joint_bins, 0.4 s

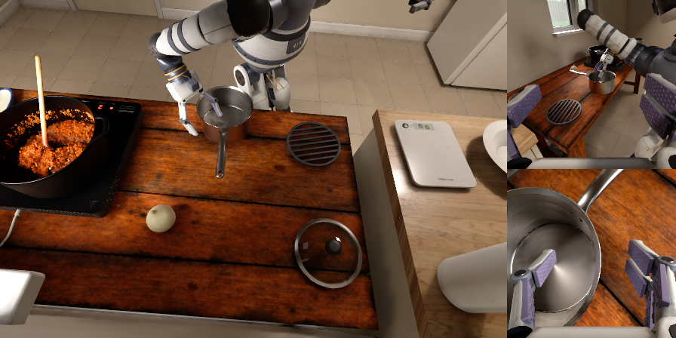R joints 146 25 -95 135 80 -91 22, 155 -469 75, 57 8 -82, 3 -100 -9, 90. L joints 144 71 66 112 7 -63 94, 308 113 320, -20 -98 -7, -98 21 -7, 120. Torso joints 408. Camera 624 -725 696, -35 36 -87, 66 75 5

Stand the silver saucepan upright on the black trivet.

128 129 131 129 130 130 127 191 128 128 128 128 128 128 128 255 128
